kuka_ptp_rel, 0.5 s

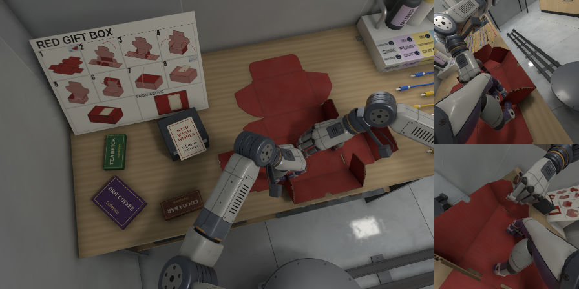R joints 48 29 -64 86 81 -63 -49, 511 -36 16, 1 1 -100, -2 100 1, 81, tips 16 -2 124, 20 92 125, 4 95 125, -13 95 121, -28 95 107. L joints 35 33 -44 99 78 -80 -43, 449 90 47, -13 0 -99, -2 100 0, 0, tips 20 -34 106, 19 -52 107, 6 -45 64, -9 -41 57, -22 -40 52. Torso joints 677. Base. Camera 251 338 921, 36 -9 -93, -23 -97 0

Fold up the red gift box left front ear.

R: GRIP(78.9)
L: PTP_REL {A1 -0.06, A2 0.03, A3 0.01, A4 0.12, A5 -0.03, A6 0.01, A7 0.07}
L: GRIP(29.3)
L: SET_thumb({thumb_x -3.3, thumb_y 17.3, thumb_z 0.9})
L: SET_index({index_x -2.9, index_y -25.4, index_z 0.1})
L: SET_middle({middle_x 0.0, middle_y 0.3, middle_z 7.8})
L: SET_ring({ring_x -1.1, ring_y 1.2, ring_z 6.4})
L: SET_little({little_x 0.7, little_y 0.8, little_z 5.0})
